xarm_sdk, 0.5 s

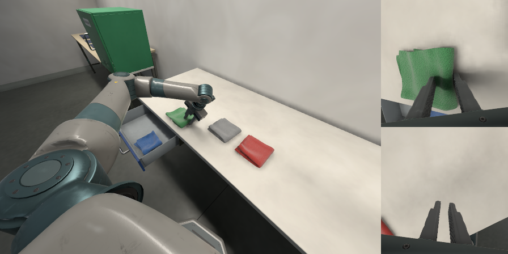R 527 -403 1001, 0 0 -100, -82 -58 0, 18. L 605 361 825, 12 42 -90, -24 -87 -44, 40. Base. Head 32 46. Camera 123 42 1364, 59 37 -72, 53 -85 0
right.set_servo_cartesian([527.1, -402.8, 1001.2, -180.0, 0.1, -54.7])
right.set_gripper_position(118)
left.set_servo_cartesian([605.0, 361.3, 825.5, -154.0, 0.1, -15.8])
left.set_gripper_position(264)
base.move(0.0, 0.0, 0.0)
head.move(32.0, 45.9)

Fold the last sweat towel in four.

right.set_servo_cartesian([527.1, -402.7, 1001.3, -179.9, 0.2, -54.7])
left.set_servo_cartesian([602.1, 350.0, 843.3, -155.2, 0.1, -15.7])
